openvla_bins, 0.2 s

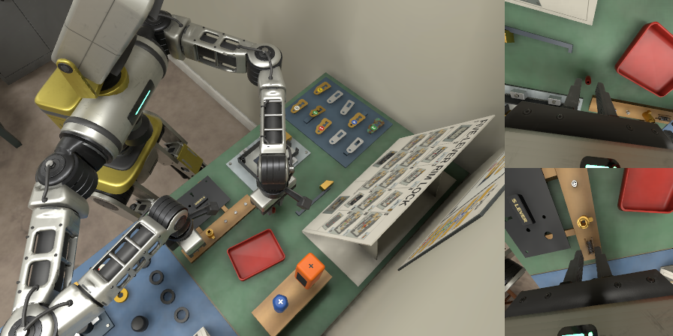R -154 191 874, 7 47 88, 67 63 -39, 22. L 56 100 912, 6 47 88, -74 61 -28, 27. Base. Camera 896, -6 -47 -88

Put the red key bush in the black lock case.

128 128 128 128 128 128 51 129 133 136 128 128 128 63 128 128 128
